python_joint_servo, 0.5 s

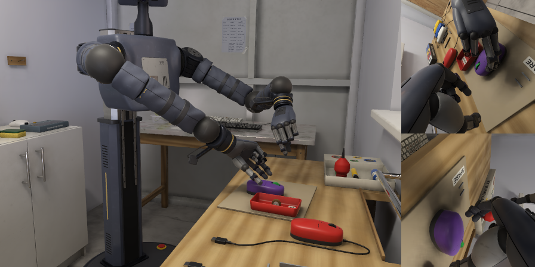R joints 88 30 -123 91 11 -1 12, 601 -19 56, 73 21 -65, -31 95 -5, 80, tips 15 -1 125, 24 95 126, 6 94 126, -10 41 64, -22 40 57. L joints 53 33 -51 94 63 -65 -36, 607 107 118, 33 9 -94, -27 96 0, 19, tips 15 -23 124, 15 -71 126, 6 -44 75, -10 -40 66, -21 -39 59. Torso joints 652. Base. Camera 1113 -862 358, -66 73 -18, 74 67 1
right.servo_j([1.538, 0.521, -2.139, 1.590, 0.185, -0.010, 0.211])
right.gripper.move(0.080)
right.move_thumb(0.015, -0.001, 0.125)
right.move_index(0.024, 0.095, 0.126)
right.move_middle(0.006, 0.094, 0.126)
right.move_ring(-0.010, 0.041, 0.064)
right.move_little(-0.022, 0.040, 0.057)
left.servo_j([0.921, 0.582, -0.883, 1.634, 1.100, -1.137, -0.637])
left.gripper.move(0.019)
left.move_thumb(0.015, -0.023, 0.124)
left.move_index(0.015, -0.071, 0.126)
left.move_middle(0.006, -0.044, 0.075)
left.move_ring(-0.010, -0.040, 0.066)
left.move_little(-0.021, -0.039, 0.059)
torso.move(0.652)
base.move(0.000, 0.000, 0.000)

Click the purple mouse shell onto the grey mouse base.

right.servo_j([1.788, 0.704, -2.288, 1.809, 0.213, 0.042, 0.239])
right.gripper.move(0.090)
right.move_thumb(0.015, -0.005, 0.124)
right.move_index(0.024, 0.099, 0.126)
right.move_middle(0.006, 0.099, 0.126)
right.move_ring(-0.010, 0.041, 0.066)
right.move_little(-0.021, 0.040, 0.059)
left.servo_j([0.921, 0.583, -0.883, 1.634, 1.101, -1.137, -0.638])
left.move_thumb(0.015, -0.023, 0.125)
left.move_index(0.015, -0.070, 0.126)
left.move_little(-0.021, -0.039, 0.060)
base.move(0.000, 0.000, -0.001)
